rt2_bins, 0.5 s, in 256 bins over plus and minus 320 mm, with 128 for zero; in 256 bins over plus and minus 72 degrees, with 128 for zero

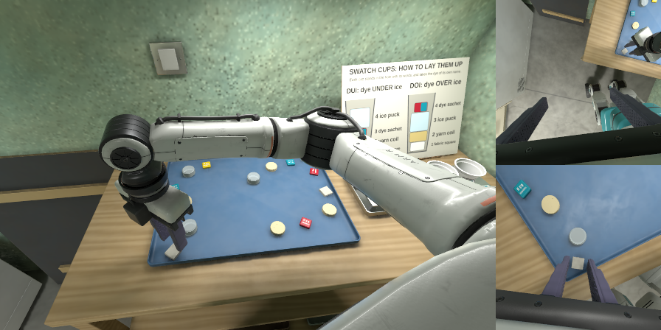R 433 -11 48, 0 0 -100, -86 -52 0, 36. L 342 279 426, 0 0 -100, 0 -100 0, 128. Base. Head -28 43. Camera 143 -39 491, 65 -34 -68, -47 -88 0

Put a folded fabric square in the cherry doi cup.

0 128 128 118 128 128 129 183 128 128 128 128 128 128 0 128 128 128 128 128
